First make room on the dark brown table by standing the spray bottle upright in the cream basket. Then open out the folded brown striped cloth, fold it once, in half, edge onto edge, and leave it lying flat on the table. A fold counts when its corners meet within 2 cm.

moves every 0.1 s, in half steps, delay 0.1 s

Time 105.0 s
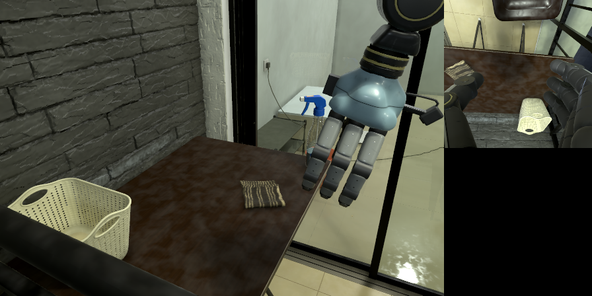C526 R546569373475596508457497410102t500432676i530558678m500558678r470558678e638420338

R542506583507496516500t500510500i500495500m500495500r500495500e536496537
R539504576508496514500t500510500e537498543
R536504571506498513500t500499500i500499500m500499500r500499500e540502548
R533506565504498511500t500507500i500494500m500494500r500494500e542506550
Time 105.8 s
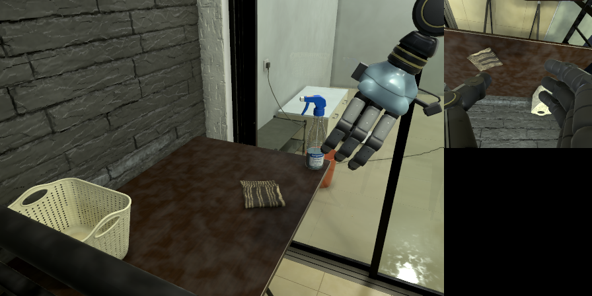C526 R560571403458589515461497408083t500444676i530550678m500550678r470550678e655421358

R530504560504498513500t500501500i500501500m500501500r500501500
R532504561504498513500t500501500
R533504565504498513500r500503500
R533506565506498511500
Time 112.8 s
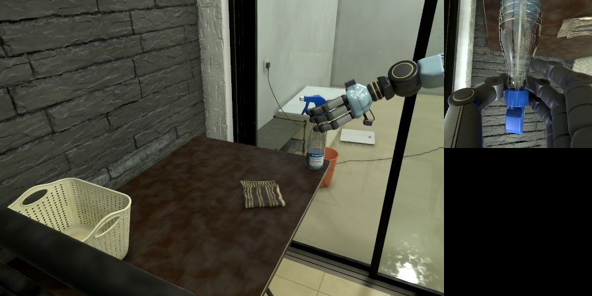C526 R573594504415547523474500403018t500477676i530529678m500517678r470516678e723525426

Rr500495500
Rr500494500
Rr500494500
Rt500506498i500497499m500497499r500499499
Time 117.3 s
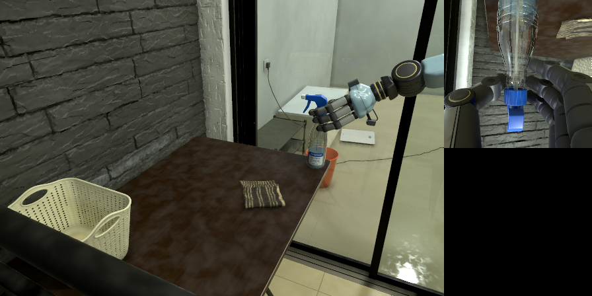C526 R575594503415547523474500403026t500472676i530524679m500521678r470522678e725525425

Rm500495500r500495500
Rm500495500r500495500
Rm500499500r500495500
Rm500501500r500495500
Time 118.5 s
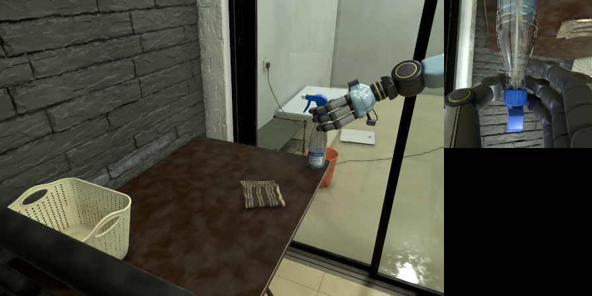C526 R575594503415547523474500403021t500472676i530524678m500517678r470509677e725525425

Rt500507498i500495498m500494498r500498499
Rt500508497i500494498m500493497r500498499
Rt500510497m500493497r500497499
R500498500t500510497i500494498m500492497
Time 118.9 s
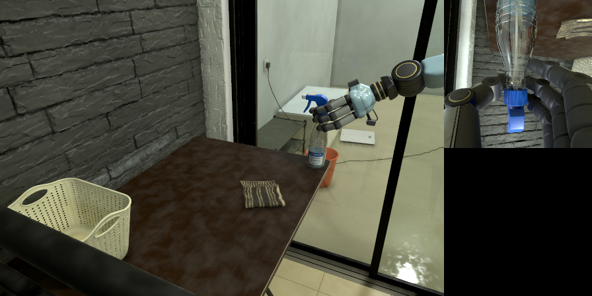C526 R575594503415547523474500403020t500473675i530524678m500516678r470507676e725525425

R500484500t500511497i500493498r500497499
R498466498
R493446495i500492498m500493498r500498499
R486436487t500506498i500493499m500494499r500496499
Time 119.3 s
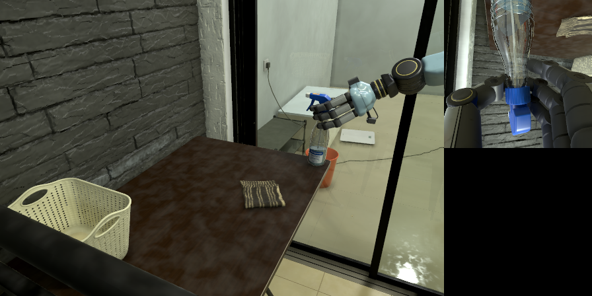C526 R575591503415547523474500403010t500479674i530520677m500512676r470505676e725522425

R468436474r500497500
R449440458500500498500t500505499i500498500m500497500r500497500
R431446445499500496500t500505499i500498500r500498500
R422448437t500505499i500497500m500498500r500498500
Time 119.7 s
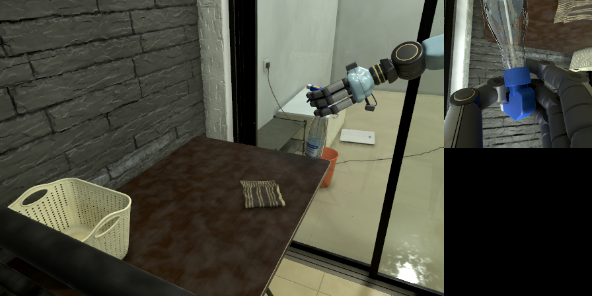C526 R569579498415548523474500404000t500484672i530516676m500507676r470502675e722509425

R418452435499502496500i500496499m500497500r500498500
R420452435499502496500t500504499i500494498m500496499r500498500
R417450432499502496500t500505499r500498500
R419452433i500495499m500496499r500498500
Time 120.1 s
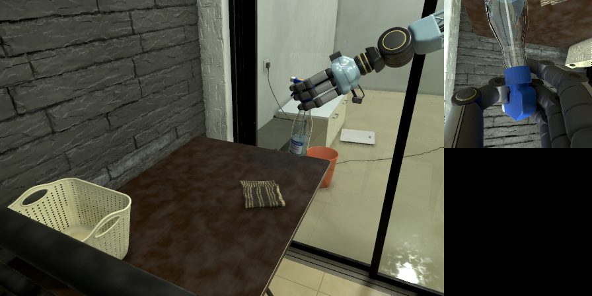C526 R552569485417550523473499404000t500485673i530515677m500506676r470499675e706489423

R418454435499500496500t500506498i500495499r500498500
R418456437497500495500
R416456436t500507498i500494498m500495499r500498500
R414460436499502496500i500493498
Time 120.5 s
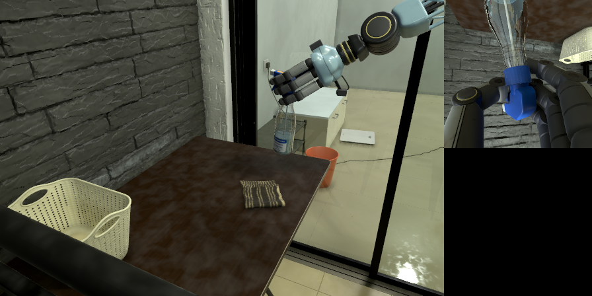C526 R535560471418552523472498404000t500486673i530515677m500506677r470498676e688472416

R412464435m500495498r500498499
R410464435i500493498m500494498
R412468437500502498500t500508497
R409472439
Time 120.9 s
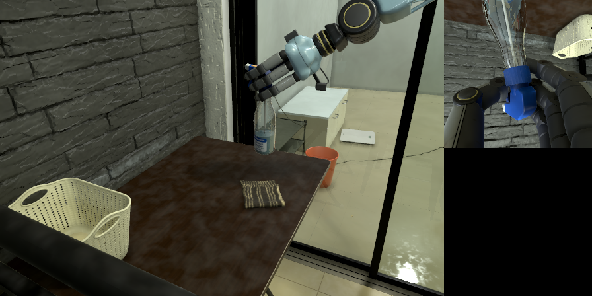C526 R517552458419554523472498404000t500486673i530514677m500505677r470498676e669460407

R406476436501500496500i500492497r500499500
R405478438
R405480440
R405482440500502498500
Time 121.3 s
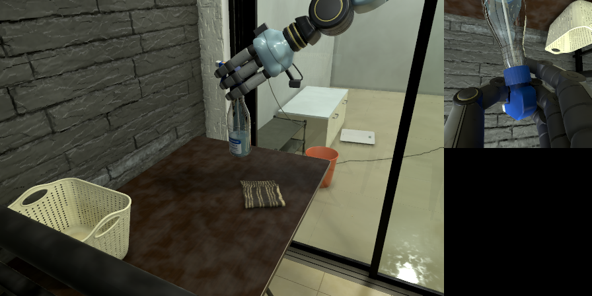C526 R497548445420555523471498404000t500486673i530514677m500505678r470498676e649454395

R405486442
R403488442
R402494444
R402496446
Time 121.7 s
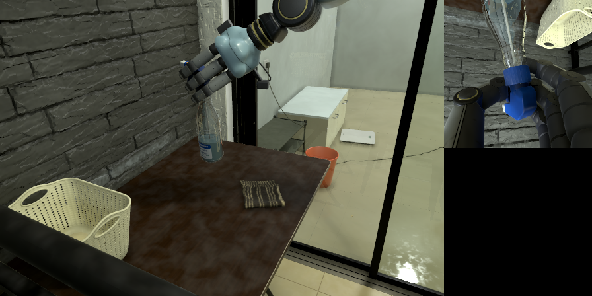C526 R477545433420556523471498404000t500486673i530514677m500505678r470498676e630453383

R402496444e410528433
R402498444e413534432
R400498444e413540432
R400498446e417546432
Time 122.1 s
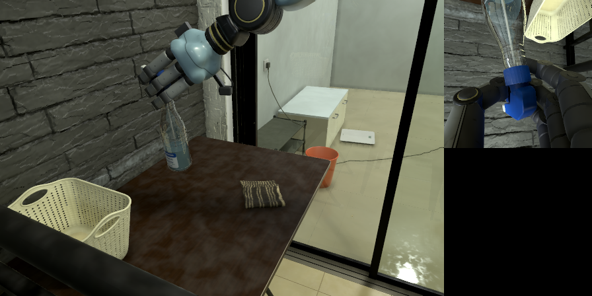C526 R456544421420556523471498404000t500486673i530514677m500505678r470498676e612459370

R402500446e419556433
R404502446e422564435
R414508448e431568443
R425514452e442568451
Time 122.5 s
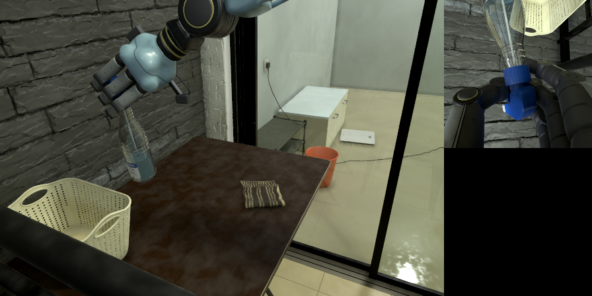C526 R436544410421556523471498404000t500486673i530514677m500505678r470498676e595471357

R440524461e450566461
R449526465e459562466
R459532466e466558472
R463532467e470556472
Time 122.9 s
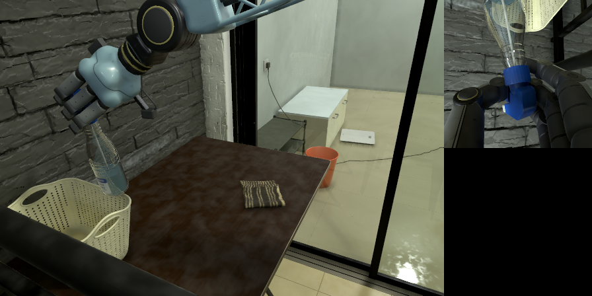C526 R422549401421557523471498404000t500486673i530514677m500505678r470497676e584485349

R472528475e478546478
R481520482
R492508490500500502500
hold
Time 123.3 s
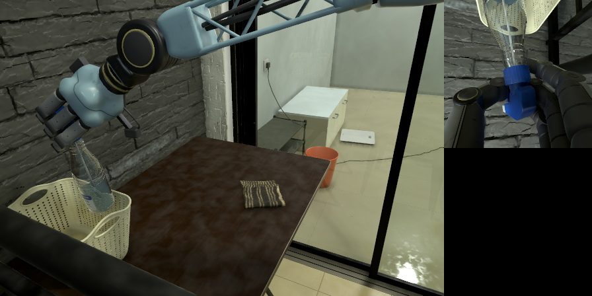C526 R416555395421556523471498404000t500486673i530514677m500505678r470497676e579495345

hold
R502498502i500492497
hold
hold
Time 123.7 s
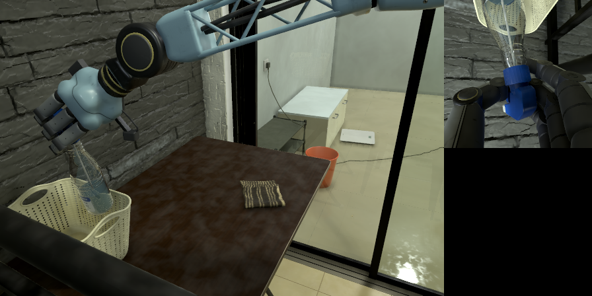C526 R415555395420556523471497404000t500486673i530513677m500505678r470497676e579496345

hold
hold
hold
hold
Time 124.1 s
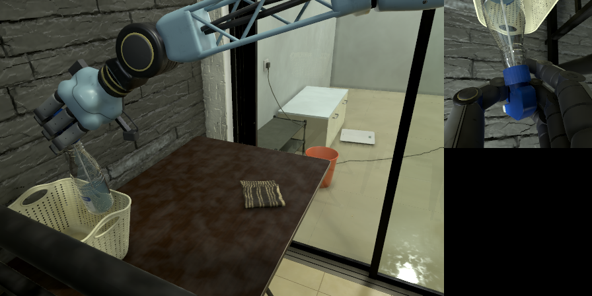C526 R415555395420556523471497404000t500486673i530513677m500505678r470497676e579496345

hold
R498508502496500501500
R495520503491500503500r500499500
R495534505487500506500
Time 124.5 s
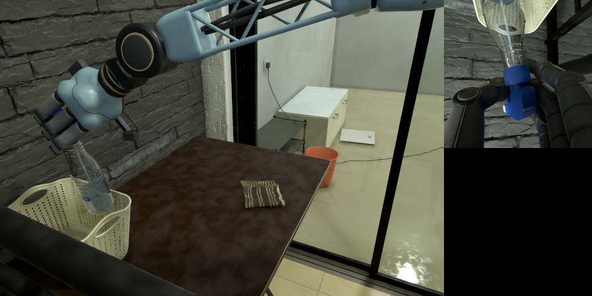C526 R415555395420556522471496404000t500486673i530513677m500505678r470497676e579497345

R493540505482500509500
R495546507482500507500
R495554507487500506500r500500499
R495554503491500504500
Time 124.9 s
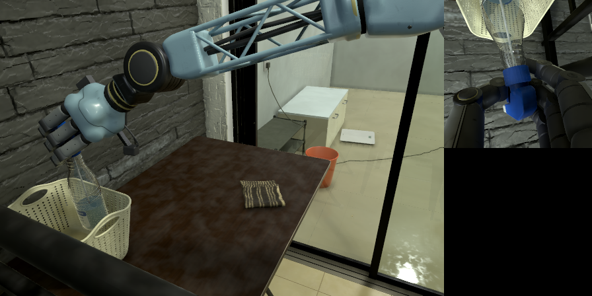C526 R414564396418554517471484406000t500486673i530513677m500505678r470498676e579505350

R498550502493500503500
R500548502r500499500
R500548500500498502500
R500538500
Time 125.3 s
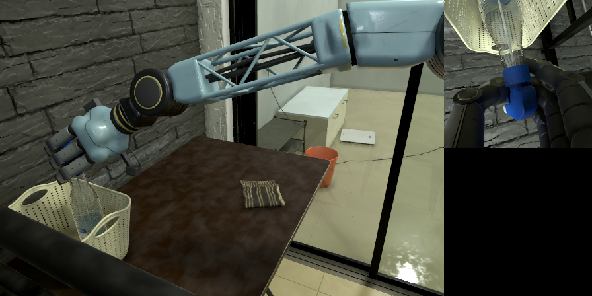C526 R413575396417553514471479407000t500486673i530512677m500505678r470498676e579515353

R502528500
R500512500
hold
hold
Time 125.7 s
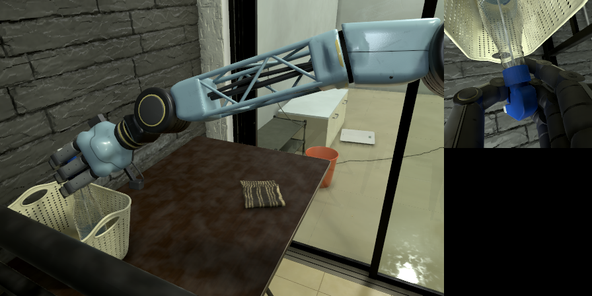C526 R412582396416553513472479406000t500486673i530512677m500505678r470498676e578520353

hold
R502508500498500500500
R502516500496500501500
R502522502495500503500
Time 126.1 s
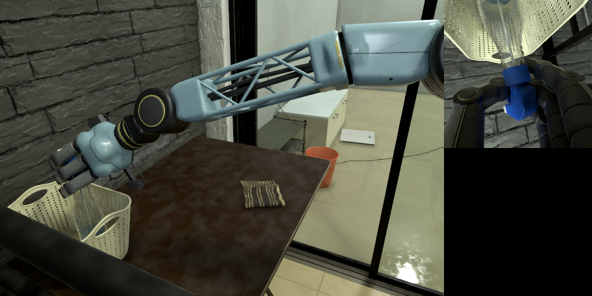C526 R412582396416553513472478407000t500486673i530512677m500505678r470498676e578520353

R502518502
R502510500498500502500
Rr500498499
hold
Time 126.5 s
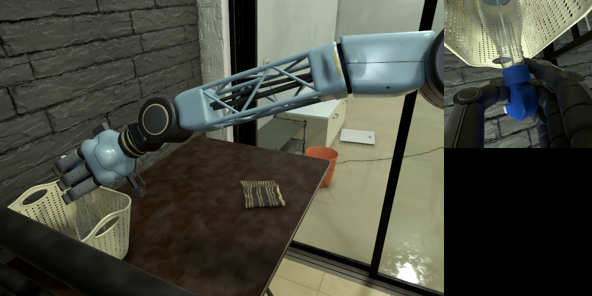C526 R413586397415551512472476407000t500487673i530512677m500505678r470498676e579523355

hold
R500504500i500493497
R500508500
hold
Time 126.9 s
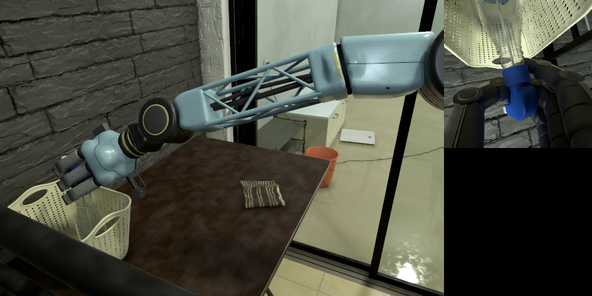C526 R413586397415551512472475407000t500487673i530511677m500505678r470497676e579524355

Ri500495498m500493497
Rt500508497
R502502500
hold
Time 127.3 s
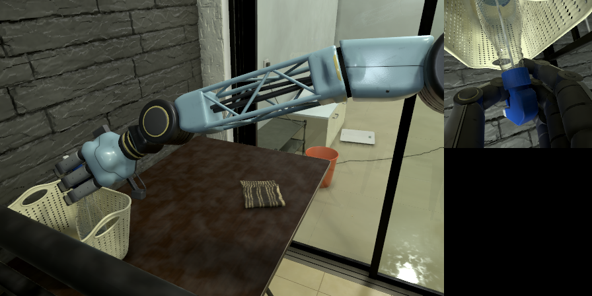C526 R413587397415552512472475407000t500487673i530509676m500506678r470496675e579525355

hold
hold
Rt500505498i500497499m500494498
R500502500t500502500i500499500m500498500
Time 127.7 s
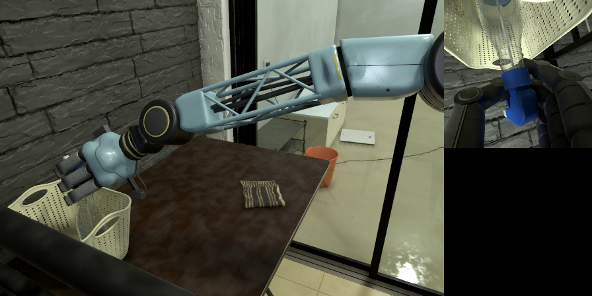C526 R413587397415552512472475407000t500488673i530509676m500506678r470496675e579524355

Rt500499500i500501500m500501500
Rr500501500
Rt500499499i500501500m500501499r500502500
Ri500502500
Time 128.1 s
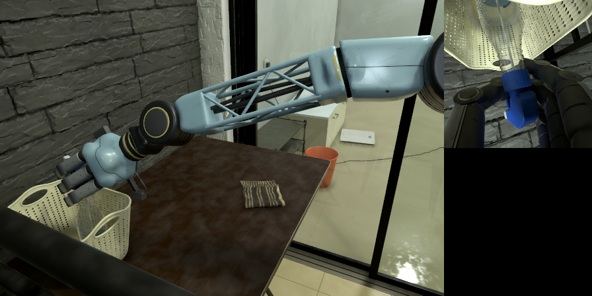C526 R413588397415552512472475407000t500486674i530509676m500507678r470496675e579525355

Rt500497500i500504500m500503500r500504500
Rt500492501i500508501m500508500r500511501
Rt500487502i500512502m500515500r500517502
Rt500485502i500514502m500516501r500524503
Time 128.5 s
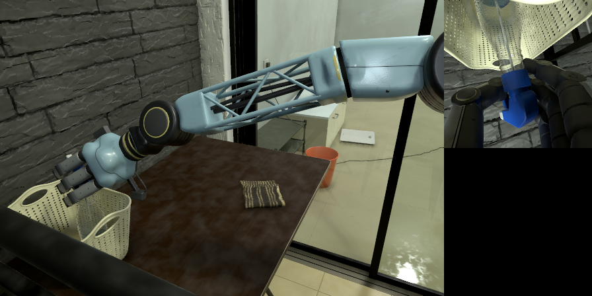C526 R413588397415552512472475407004t500483674i530514676m500511678r470501675e579525355

Rt500485501i500515501m500515500r500522502
Rt500486501i500514501m500513500r500519501
Rt500486500i500513500m500512500r500515500
Rt500487500i500512500m500512500r500514500
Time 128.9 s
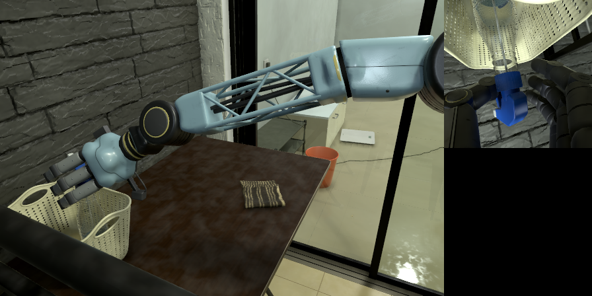C526 R413587397415552512472475407039t500466676i530531678m500529678r470527678e579525355

Rt500486500i500512500m500512500r500513500
Ri500509500m500509500r500510500
Rt500495500i500505500
Rt500499500i500501500
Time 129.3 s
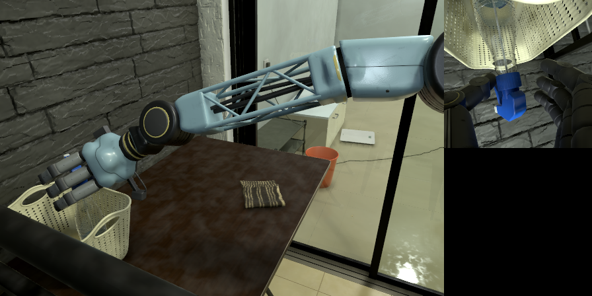C526 R413588397415552512472475407068t500451676i530545678m500543678r470543678e579524355

Rt500501500
Rt500502500m500501500
hold
hold
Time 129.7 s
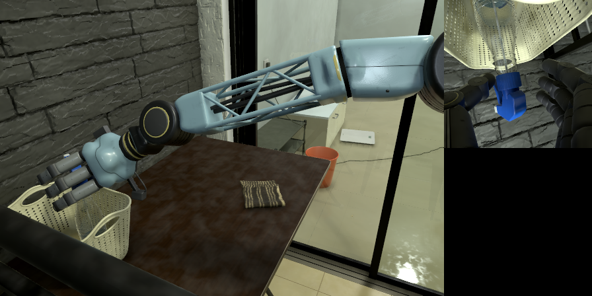C526 R413587397415552512472475407071t500451676i530546678m500545678r470545678e579524355

R510492500
R525484498
R541472499
R553468499
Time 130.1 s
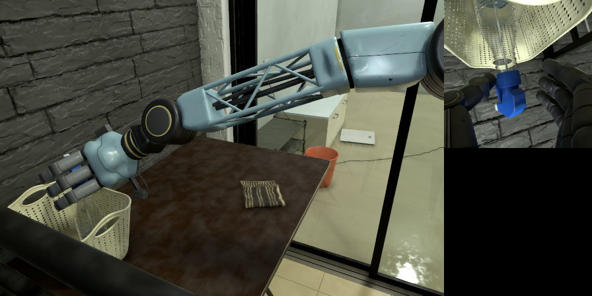C526 R415586396415551512472475407070t500451676i530546678m500545678r470545678e580518357

R557466498500500498500
R557462498503500494500
R559462500506500489500
R561462501511500482500
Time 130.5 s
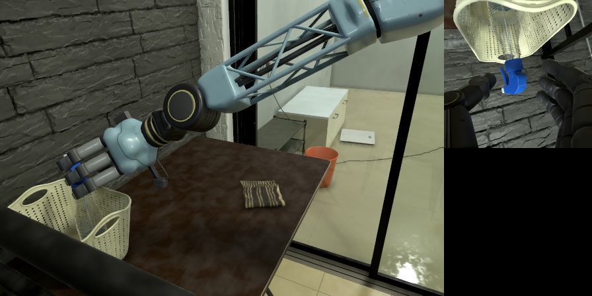C526 R426579396415552513471477407070t500452676i530546678m500545678r470545678e588496364

R562464505514502478500
R558464506516502477500
R549470509516502478500
R539474507513502482500
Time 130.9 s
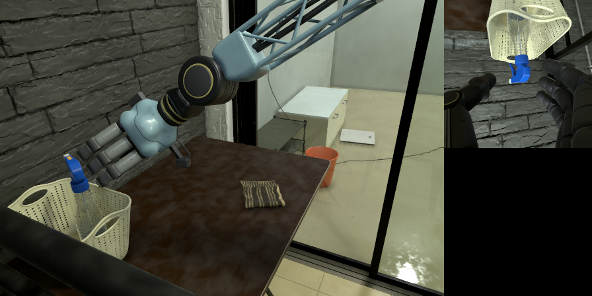C526 R439572397423561518469489405070t500452676i530546678m500545678r470545678e591476355

R528484503509502485500
R516488501506502489500
R508494501
hold
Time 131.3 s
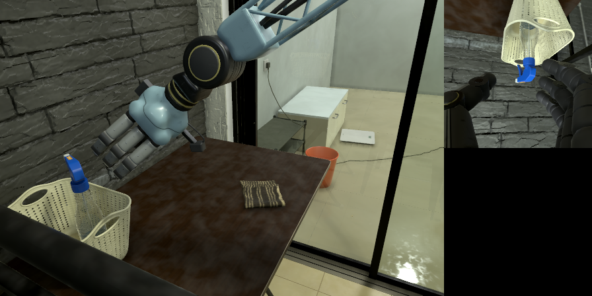C526 R446568398429566523468499405070t500452676i530546678m500545678r470545678e591469347

hold
hold
Rt500498501i500504501m500503501r500505501
Rt500488504i500518501m500513503r500519501
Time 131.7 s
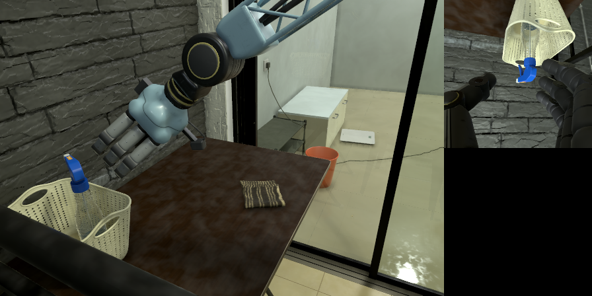C526 R446568398430567524468500405070t500452676i530546678m500545678r470545678e591468346

Rt500471504i500550496m500529503r500553494
Rt500461500i500563486m500536500r500561486
Rt500468497i500549482m500529497r500548484
Rt500482496i500527485m500517496r500526486
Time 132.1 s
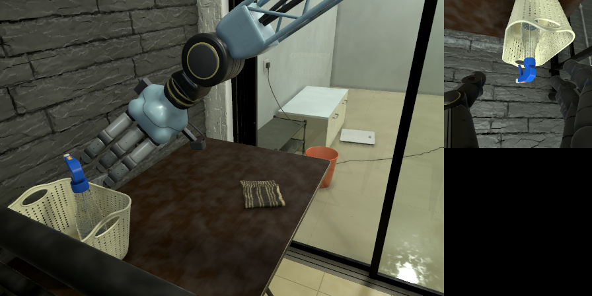C526 R446568398430567524468500405124t500426680i530593676m500573682r470594675e591468346

Rt500492497i500515489r500513491
Ri500509493r500509492
Rt500498499r500506495
R507502505t500502499m500496500
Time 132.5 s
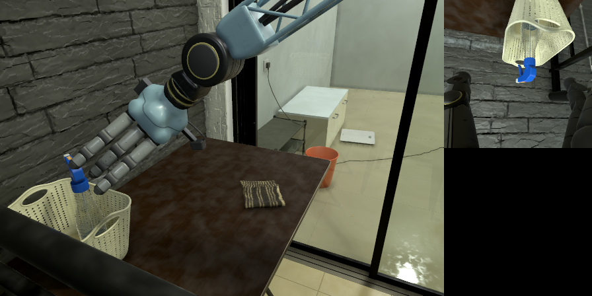C526 R446568398430567524468500405152t500408677i530623659m500589678r470621660e591468346

R520508514499500496500t500506499m500493500
R538516525499498492500t500509499m500490500
R556526537498496487500t500510500m500490500
R573534548497494483500t500510500m500490500e530488548
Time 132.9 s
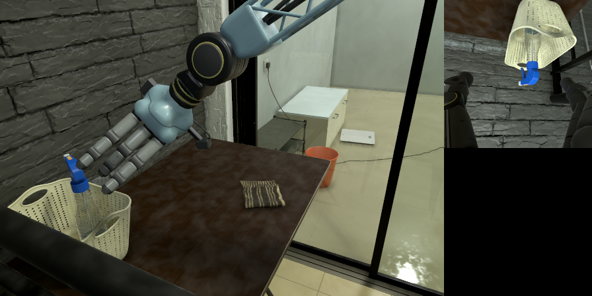C526 R450570400432569524468501405144t500414676i530624657m500582678r470625657e593467348

R582538555495494481500t500508500m500490500
R584540556495494481500t500507500m500490500
R585540556495494481500t500506500m500489500
R587540556493494481500t500507500m500489500
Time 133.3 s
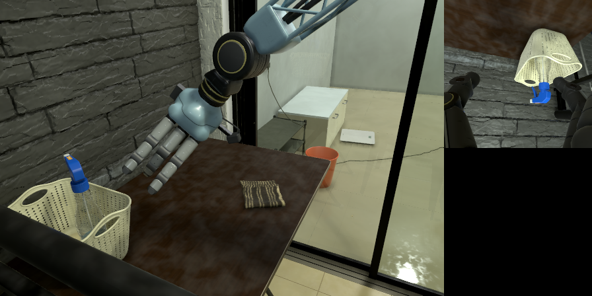C526 R466578411440577519472502404121t500425676i530624657m500569678r470625657e599465359

R587540556493494481500t500508500m500489500
R585542558495496481500t500508499m500489500
R584542556496496479500t500508499m500489500
R584542556496494479500t500509500m500489500e520512536
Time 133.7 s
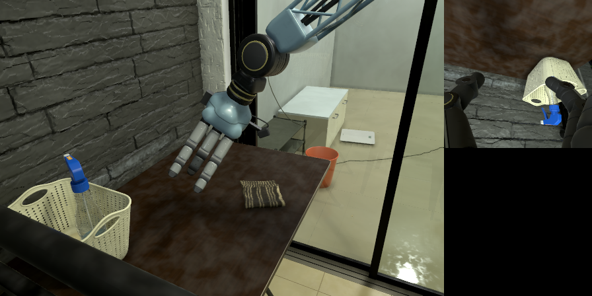C526 R484586422450585514476502403099t500433676i530624657m500555678r470625657e607465370

R585540556495494481500t500509500m500488500
R585540556495494481500t500510500m500488500
R585540556496494479500t500509500m500488500
R585542556496496479500t500509500m500489500
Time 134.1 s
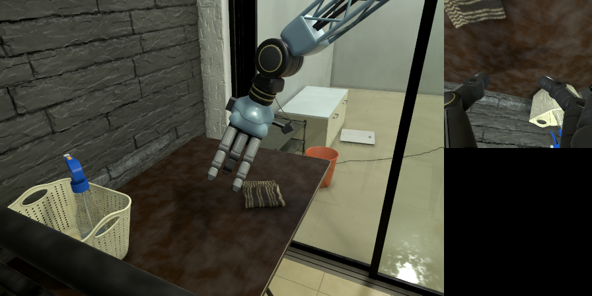C526 R502595434461592510481503402075t500443676i530624657m500541678r470625657e612467378

R584542556495496481500t500510500m500495500
R585540556495494481500t500511500m500496500
R585542556496494479500t500512500
R584542554498496479500t500512500
